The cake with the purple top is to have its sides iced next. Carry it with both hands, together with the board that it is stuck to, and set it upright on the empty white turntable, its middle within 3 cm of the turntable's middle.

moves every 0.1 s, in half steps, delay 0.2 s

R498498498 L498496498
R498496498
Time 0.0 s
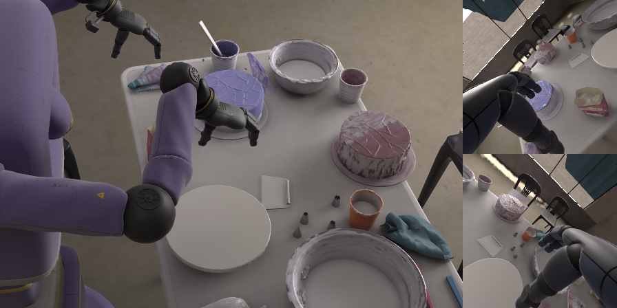C546 R508745497500600500599500513083t517489604i526592607m507592607e474708418 L453756579500600499401500487082t517511604i526408607m507408607e370748605

Re502504502 Le507504503
hold
Re502506500 L500498498e509506504
hold
R497500496
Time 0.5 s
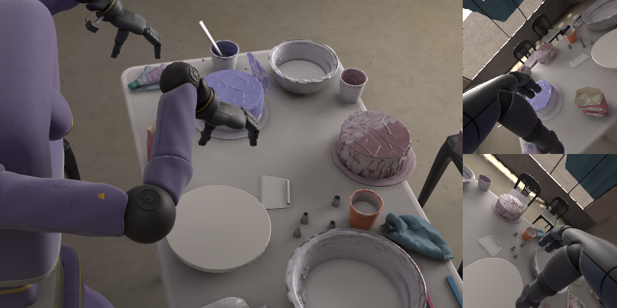C546 R508745497500600500599500513083t517489604i526592607m507592607e474709418 L453756579500600499401500487082t517511604i526408607m507408607e371749605

L498496498
hold
hold
R500504498e502498500 L498504498e501500506
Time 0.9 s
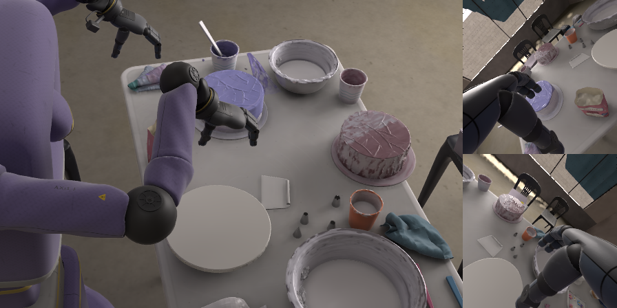C546 R508745497500600500599500513083t517489604i526592607m507592607e474709418 L453756579500600499401500487082t517511604i526408607m507408607e371749605

R500516498e508500498 L500516498e500496518
R500532498e512510498 L502534500500500502500e502510520
R500544498e514522497 L504550499499500504500e506530509
R500552498e514530497 L506564499499500504500e504544499
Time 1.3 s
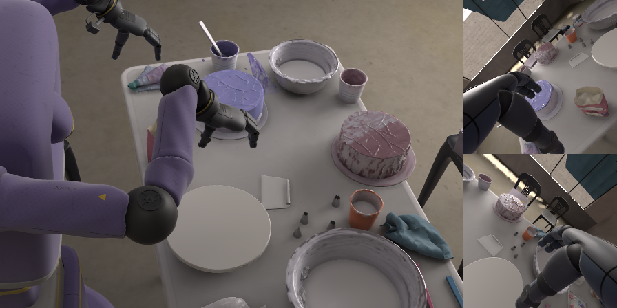C546 R508748497500600500599500513083t517489604i526592607m507592607e475710418 L454759579500600500401500487082t517511604i526408607m507408607e371750608

R499548496e514534499 L506560499501500504500e505546497
R497540496e512534500 L502552500501500504500e508542500
R498536498500500502500e514532499 L502546500499500504500e509540502
R498538498e515532501 L504548499499500504500e511540502
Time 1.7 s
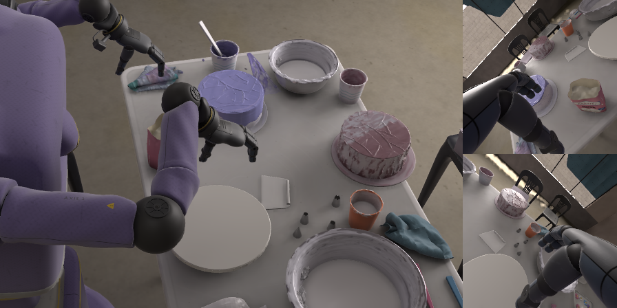C546 R509760497500600500599500513083t517489604i526592607m507592607e478717417 L455772579496600499401496487082t517511604i526408607m507408607e372759607

R500534498e514532499 L504546499e511540502
R498536498e514534499 L504550499501500504500e511542502
R495538497e515534501 L502550500499500504500e511540502
R497530496500500498500e516528501 L502542500499500504500e513538503
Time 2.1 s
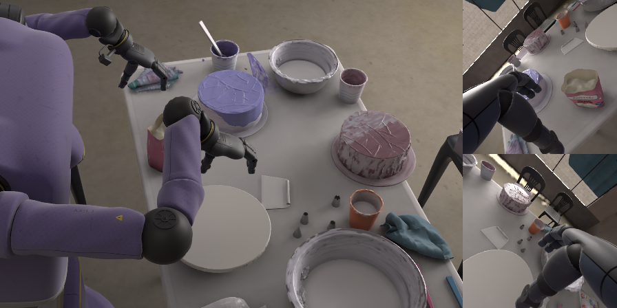C546 R509768497499600500599501513083t517489604i526592607m507592607e481724417 L456784579493600499401493487082t517511604i526408607m507408607e373768608

R497516496e515520501 L502528498e516532507
Re508504500 Le511516504
hold
R496496499 L496496499
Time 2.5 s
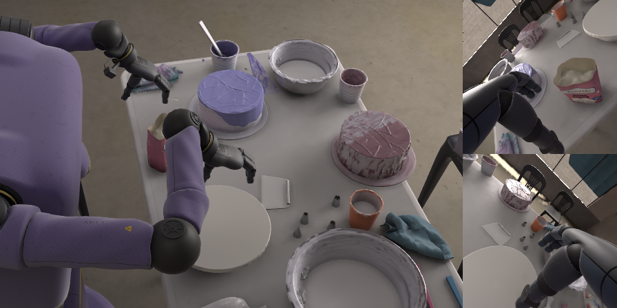C546 R509775496500600500599500513083t517489604i526592607m507592607e484728417 L457792579490600498401490487082t517511604i526408607m507408607e375775609

hold
hold
Rt502501500i500501500m500501500
R498498498t523515502i500508498m500508498
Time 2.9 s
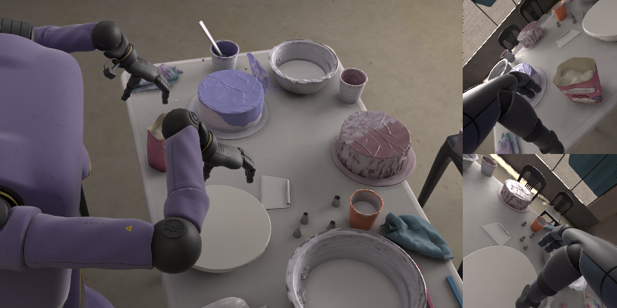C546 R508774497500600500599500513083t517489604i526592607m507592607e484728417 L457792579491600498401490487082t517511604i526408607m507408607e375774608

Rt546541494i500521493m500521493
Rt549565478i500531484m500531484
Rt525578462i500529481m500529481
Rt495566463
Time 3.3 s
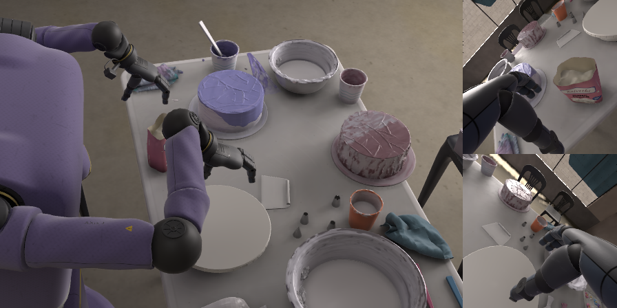C546 R508774497500600500599500513079t549510605i526605603m507605603e484728417 L457792579491600498401490487082t517511604i526408607m507408607e375774608

Ri500509491m500509491
Rt483519489i500504496m500504496
hold
Rt494503499
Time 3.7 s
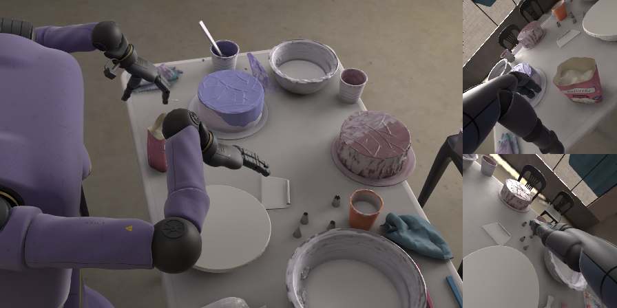C546 R508774497500600500599500513030t559583565i526628586m507628586e484728417 L457792579491600498401490487082t517511604i526408607m507408607e375774608

R498502502504500501500 L501498504498498500500
R500506510507502503500i500500499m500500499 L506500511498494498500
R500514520514504507500 L512502520495490495500
R501520533518506511500 L517504531491486494500
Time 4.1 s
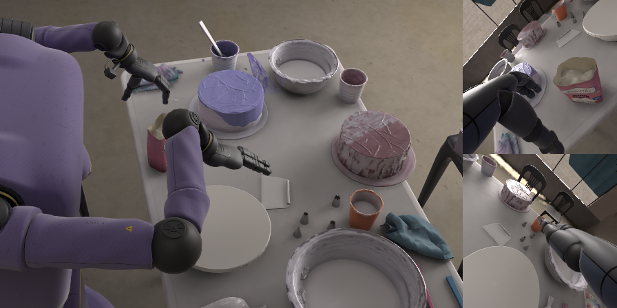C546 R508775497499600502599501512027t551588564i526630585m507630585e484729417 L457792580491600497401490486082t517511604i526408607m507408607e375775608

R502524540523508514500 L522508538487482495500
R501528547528508515500 L527510543486480493500
R500530551531508514500 L528508547486478491500
R500526551532508516500 L528508547484478491500
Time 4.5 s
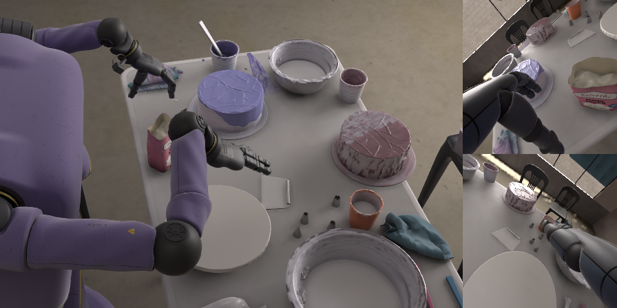C546 R509780506491598517599508508027t551588564i526630584m507630584e484736420 L462794587495599488403493476082t517511604i526408607m507408607e373778606

R502524549530508516500 L528510545484478491500
R502522549530508516500 L527508543486478491500
R501522547532508516500 L525508542486478491500
R501520547532508516500 L525510542486478491500
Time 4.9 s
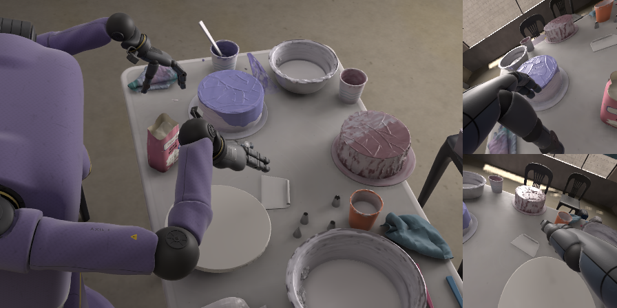C546 R509786518481590539598518505027t551588564i526630584m507630584e482745424 L469797597505597476408495461082t517511604i526408607m507408607e375781603

R503518544529510514500 L525510542484478491500
R502514542529510514500 L524510540484476491500
R502514540530508516500 L524510538486476493500
R504514540532508516500 L522510538486478493500
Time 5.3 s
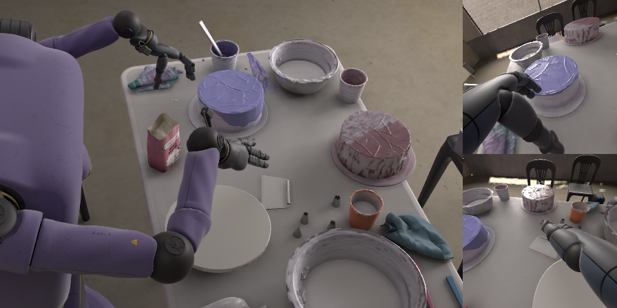C546 R510790529474576560596529504027t551588564i526630584m507630584e479753428 L475799607516593466416495446082t517511604i526408607m507408607e378785600

R504512538532508516500 L520510539486478491500
R505510536530508516500 L520510537486478491500
R505508534530508516500 L519510535484478491500
R506508531530510516500 L519512533484478491500
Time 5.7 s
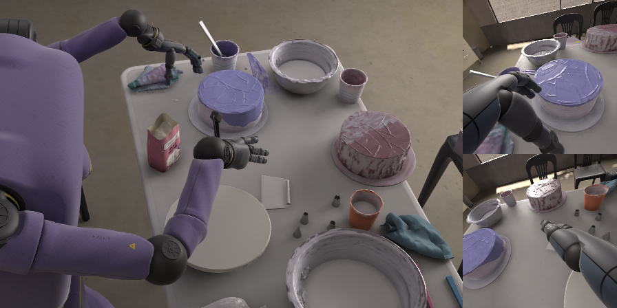C546 R511793538470557577592540507027t551588564i526630584m507630584e476761432 L480802615528587460426493433082t517511604i526408607m507408607e382787597

R506508529530510516500 L517512533486476491500
R507506525529508514500 L515512532486478493500
R506506519525506513500 L513510526488482492500
R505504513520506510500 L510506518491484494500
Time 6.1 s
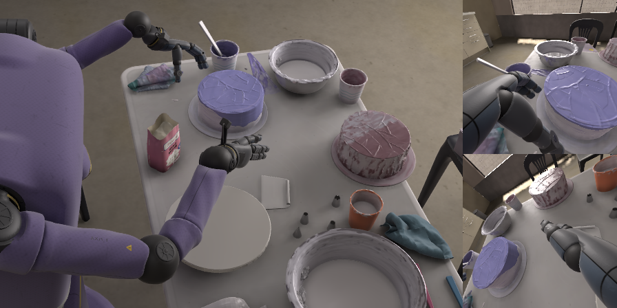C546 R513795546470534589587549511027t551588564i526630584m507630584e471767437 L485805623540580455438489423082t517511604i526408607m507408607e386790595

R502502508514504507500e498500511 L504504511493490497500
R501498504507504505500e503492505 L501502506498494498500
R500496500 L500498502
R496498499502500500500
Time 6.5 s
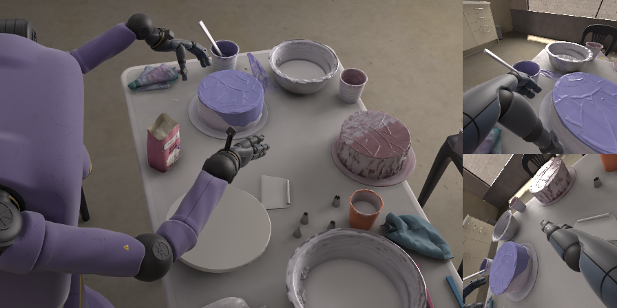C546 R514796549471520594583553515027t551588564i526630584m507630584e470768439 L487807627547575454445485418082t517511604i526408607m507408607e388791593

hold
hold
R497496496
hold
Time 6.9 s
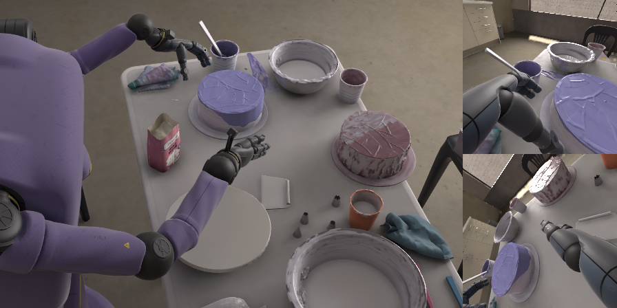C546 R514796549471519594583553515027t551588564i526630584m507630584e470768440 L488807627548575455445485418082t517511604i526408607m507408607e388791593

L498494498
L497492496
hold
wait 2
R500506500 L502506500
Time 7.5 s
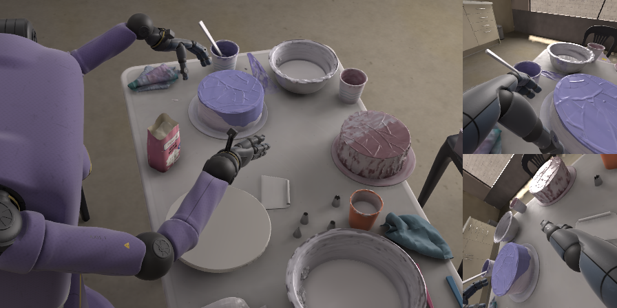C546 R515796549471519594583553515027t551588564i526630584m507630584e470768439 L487807627548575455445485418082t517511604i526408607m507408607e388791593

R503518505e500490518 L508516500
R507532513e497484537 L516532499
R512540520e485490558 L522542498
R510536529e470498573 L525538491
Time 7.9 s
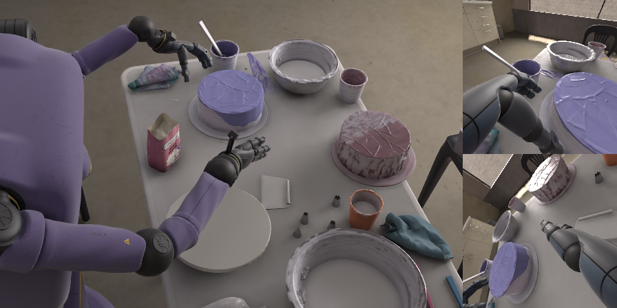C546 R516801551471519594583553515027t551588564i526630584m507630584e470766443 L490811627548575455445485418082t517511604i526408607m507408607e390792592

R502526532 L523528485500498498500
R495512526 L518514478
R491502514 L515502472
R493496504 L512496469
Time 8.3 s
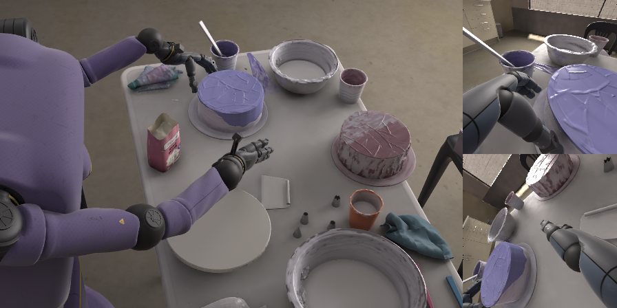C546 R517808557471519594583553515027t551588564i526630584m507630584e463766458 L495818625549575455446485417082t517511604i526408607m507408607e394793589

R496494499 L512496467
R498494498 L512496469
R496494499 L512496471
L512496469t501500500
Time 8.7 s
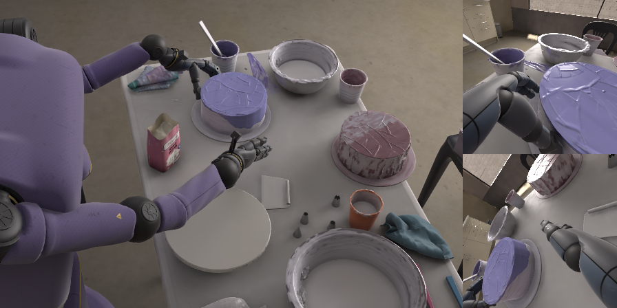C546 R517808559471519594583553515027t551588564i526630584m507630584e462765460 L498818618549575455446485417082t516511604i526408606m507408606e395795586

R495496497 L510496471
L510496471
R494494499 L512496471
L510496471
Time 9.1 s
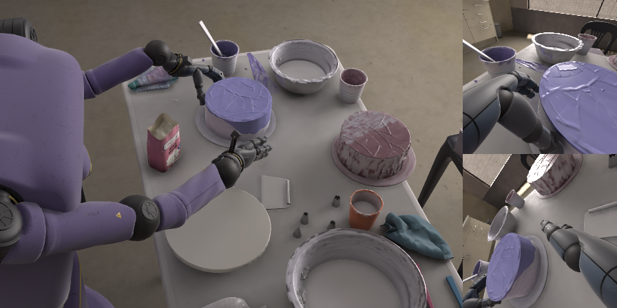C546 R517808559471519594583553515027t551588564i526630584m507630584e462765460 L500818612549575455446485417082t517511604i526408606m507408606e397797583

L510496471
R495496497 L510498471i500501500
R496496499 L510498471
R494496501 L509496474
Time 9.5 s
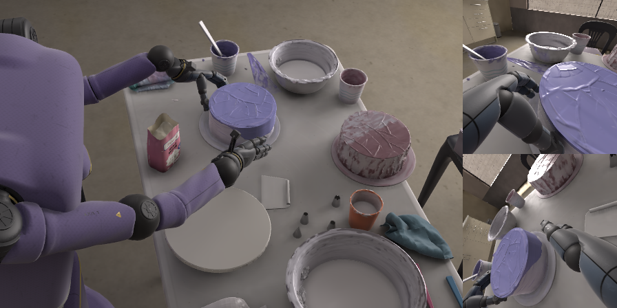C546 R517808559471519594583553515027t551588564i526630584m507630584e462765461 L503818606549575455446485417082t517511604i526408606m507408606e399798580

R494494501 L509496474
R492494502 L509496476
R492494502 L509496476
R493494506 L508496478
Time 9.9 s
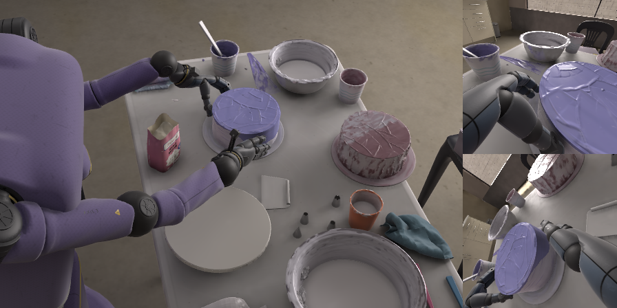C546 R516808560471519594583553515027t551588564i526630584m507630584e461765462 L505818601549575455446485417082t517511604i526408606m507408606e400799578

R491494508 L506496480
R486494509 L504498481i500502501
R481494506i500498502 L502496481
R480486504i500498502m500499501 L503488483
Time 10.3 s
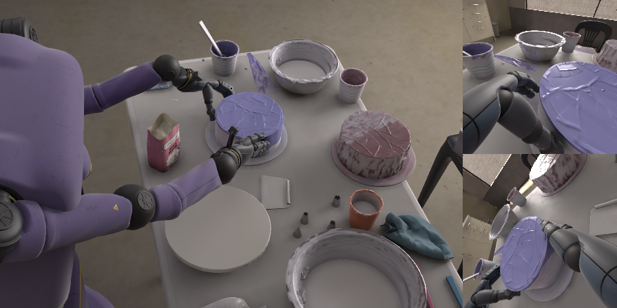C546 R515808563472519594583553514028t551588564i526631583m507631583e459763466 L507818598549575455446486417082t517511604i526407606m507407606e401800575

R482474504i500497503 L503478485
R482456504m500496504 L502460489i500504501
R482444502m500496505 L500446492i500505501
R482448502i500497504m500495507 L501450494
